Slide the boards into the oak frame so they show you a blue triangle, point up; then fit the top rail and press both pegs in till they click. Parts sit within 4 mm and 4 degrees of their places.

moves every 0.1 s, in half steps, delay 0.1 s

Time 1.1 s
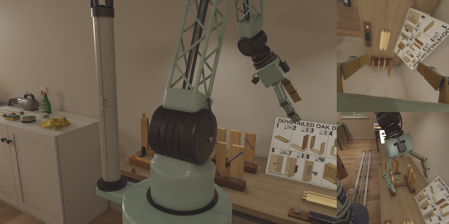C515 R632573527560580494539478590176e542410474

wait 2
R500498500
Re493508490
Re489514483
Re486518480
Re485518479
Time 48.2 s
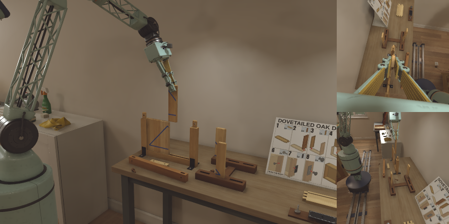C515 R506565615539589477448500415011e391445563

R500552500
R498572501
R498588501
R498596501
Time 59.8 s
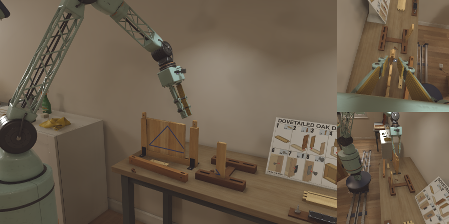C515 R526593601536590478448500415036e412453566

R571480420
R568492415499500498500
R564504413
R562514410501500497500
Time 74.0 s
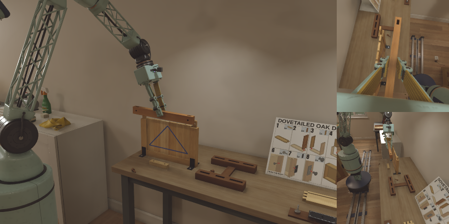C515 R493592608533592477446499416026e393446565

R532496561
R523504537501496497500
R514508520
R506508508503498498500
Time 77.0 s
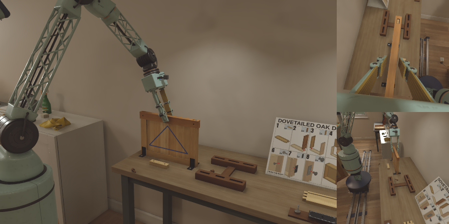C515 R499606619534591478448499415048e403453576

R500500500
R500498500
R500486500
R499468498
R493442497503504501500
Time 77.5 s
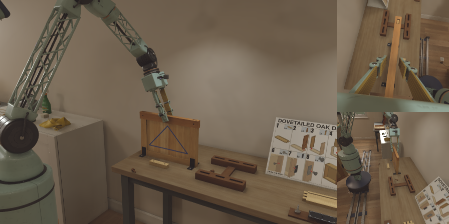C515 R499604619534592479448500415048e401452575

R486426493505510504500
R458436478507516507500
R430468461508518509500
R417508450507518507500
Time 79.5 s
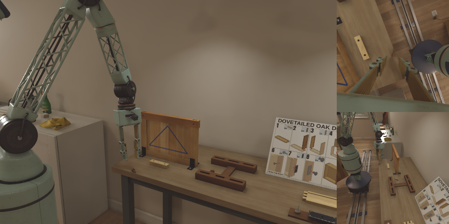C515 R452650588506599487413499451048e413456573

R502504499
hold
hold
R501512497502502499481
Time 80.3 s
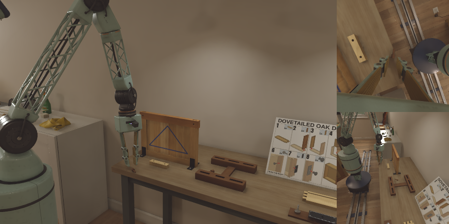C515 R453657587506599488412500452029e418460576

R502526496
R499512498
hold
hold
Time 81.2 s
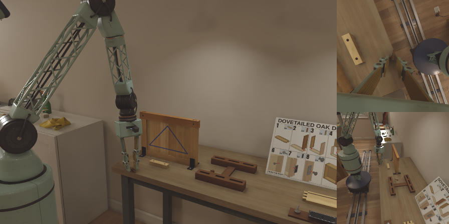C515 R453662586506599488412500452026e423464579

hold
hold
R500498500
R499484503500496500500
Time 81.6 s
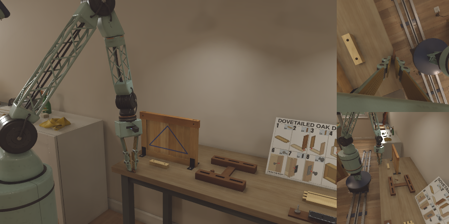C515 R453662586506599488412500452014e423464579

R502468503499488498500
R515446504496468498500
R534434504494448499500
R559428498492436498500
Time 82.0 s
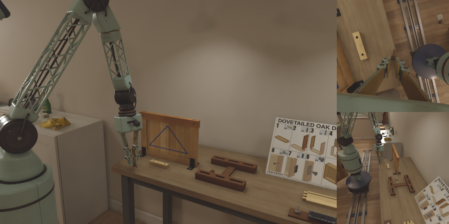C515 R456652587510599488425500434014e415457574

R583434497491432497500
R593438495488432496500
R595438493487430495500
R596436495486430493500
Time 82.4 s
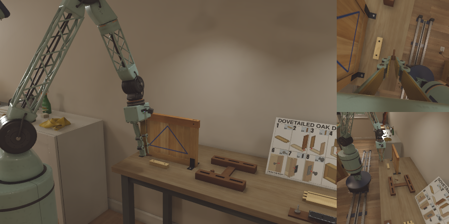C515 R474639586517598489467495406014e411453565

R595436493484430491500
R596436495483430492500
R598436494480430492500
R595436493478430493500
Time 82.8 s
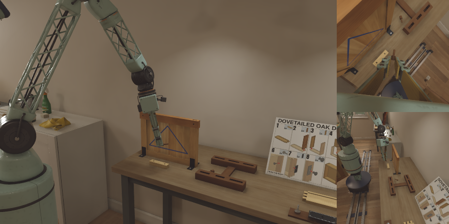C515 R493625585525596489517485403014e409450559

R595436493477430491500
R596436492477430491500
R593438495474432491500
R582446493476440492500
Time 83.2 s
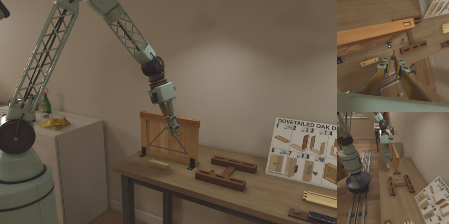C515 R510613584532594489557472423014e409450556

R566456494480450492500
R547470495486464493500
R528484498488476493500
R514494503
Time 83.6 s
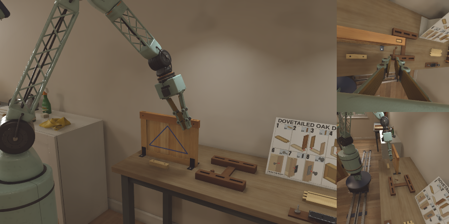C515 R523605583539591489578461451014e410450554

R506498505
R505500507
hold
hold
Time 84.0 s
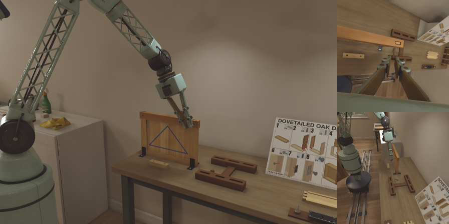C515 R524605584540591488578459452014e410450555

hold
hold
R503500505
R507500510
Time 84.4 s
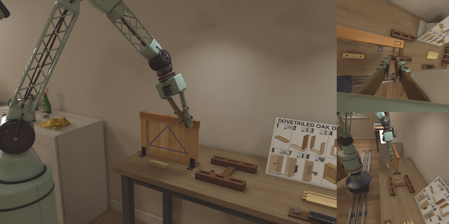C515 R524605585540591488578459452014e410450555

R508500512
R508500512
R509500513502498499500
R511500517
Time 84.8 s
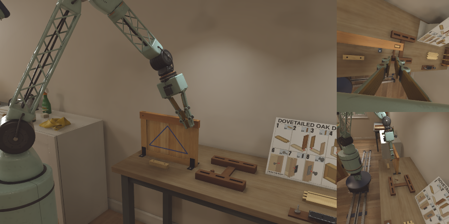C515 R525605587540591488578459452014e411451556

R510500518
R510500518
R508500516
R510500515
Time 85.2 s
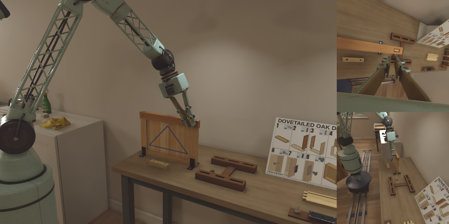C515 R527605590540591488578459452014e413452558

R512500518
R512500518
hold
hold
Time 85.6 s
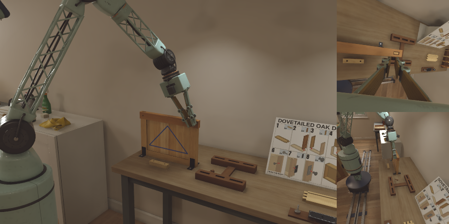C515 R528605592539591487578460452014e414453560

R503502505
R501500502
R500500500
R498500497
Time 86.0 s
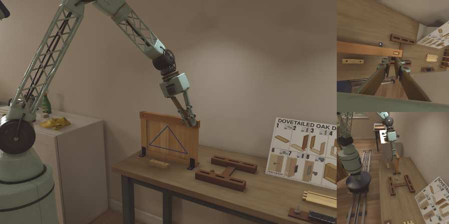C515 R528605592540591489578459452014e414453559

hold
hold
R497500499498500501525
hold
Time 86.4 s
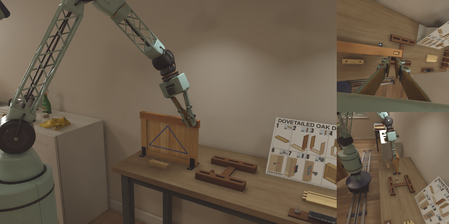C515 R528605592541591489578459453014e413452559

hold
hold
hold
hold
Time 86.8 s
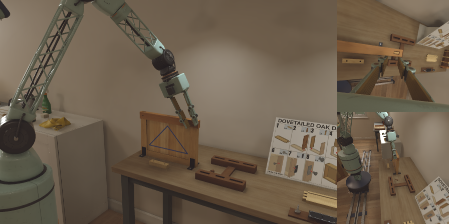C515 R528605591541591489578459453040e413452559

R494496492
R485490481501502502500
R486494461504506502500
R500510437509512506500
R522534419513520513500
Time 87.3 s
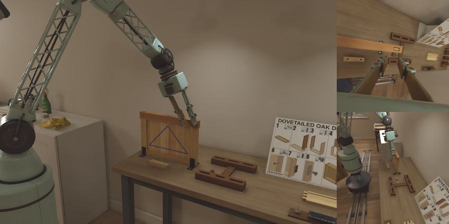C515 R526603588540591489577460451040e411451556

R540552417517526515500
R555570431517528515500
R560582449516530516500
R564590476514532517500
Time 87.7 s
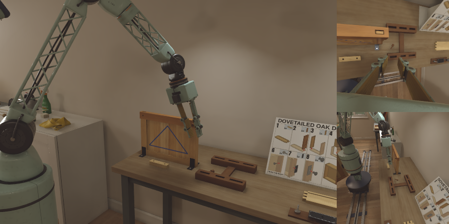C515 R535616570528596494569476432040e429459548

R562594499513530515500
R561594519512528514500
R560592532511528512500
R557586541510524510500
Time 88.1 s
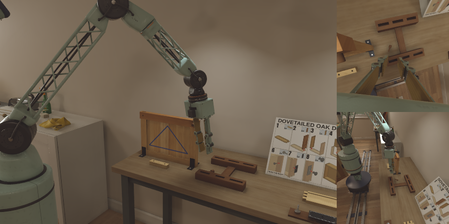C515 R546633570515599498557490418040e447472549

R546574543508520509500
R535556537506516505500
R522538526506510501500
R511520517504504499500
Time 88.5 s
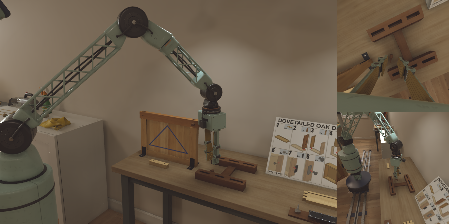C515 R557650579505600502542499409040e465490554

R505508507
R501500502501500497500
hold
hold
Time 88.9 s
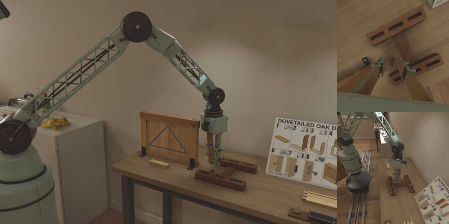C515 R558651580506600503541500409040e465491555

R500514500500500500489
R501528502
R503542501
R503544501
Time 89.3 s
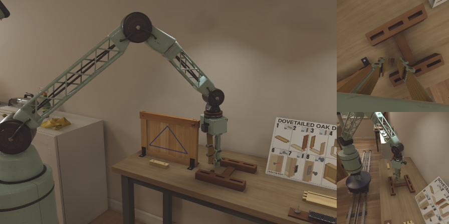C515 R558654580506600503541500409032e467492555

R503538501
R501528502
R501512502501500497500
hold
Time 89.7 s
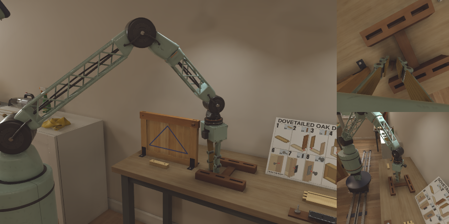C515 R559662580506600503541500409029e470497556

hold
hold
R499500498500500500471
hold
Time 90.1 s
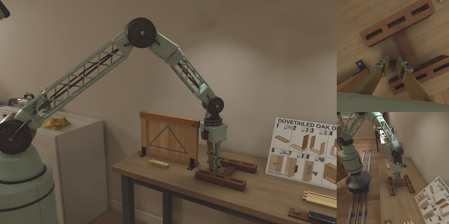C515 R559663580507600503541500409029e470497556

hold
hold
hold
hold
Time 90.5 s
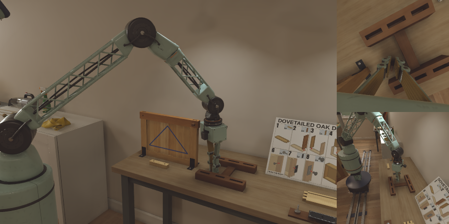C515 R559662580507600503541500409014e470497556

R500498500
R500484500500496500500
R499464498497488499500
R493434493493466497500
R487414485491446497500
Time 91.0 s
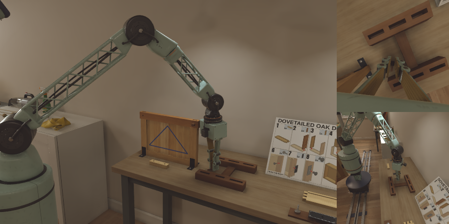C515 R558657580507600502547498412014e468495556

R472412463488432496500
R458424446486426497500
R443440449484422498500
R435446465481422501500
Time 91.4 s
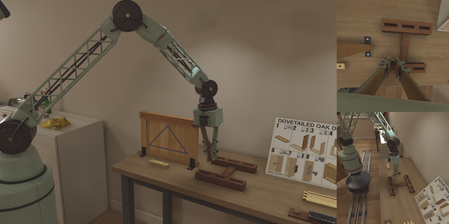C515 R552640572512599499584490447014e457481552

R428454484479422502500
R424456499478422503500
R420462511479422505500
R419464524477422506500
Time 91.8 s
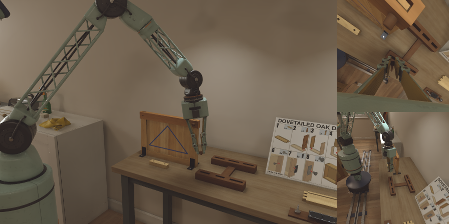C515 R537630569516599493599485503014e442468550

R418466532477422506500
R416466540478424507500
R413468547478424507500
R412470552478424510500
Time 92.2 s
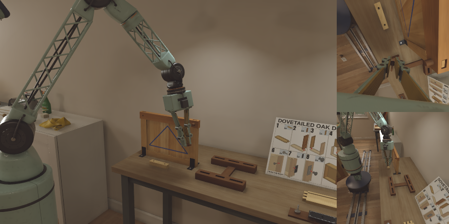C515 R517622577520597487576493564014e423456555

R412472555476424511500
R412474560475424512500
R410474566475424512500
R409474569476426514500
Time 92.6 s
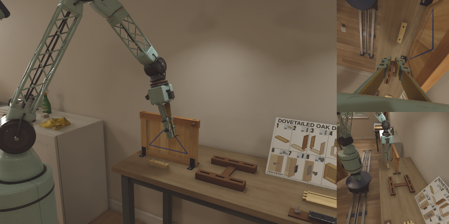C515 R498616589524595481530511595014e408451562

R410476571476428514500
R410478574475428517500
R411478575475430517500
R413478574475432517500
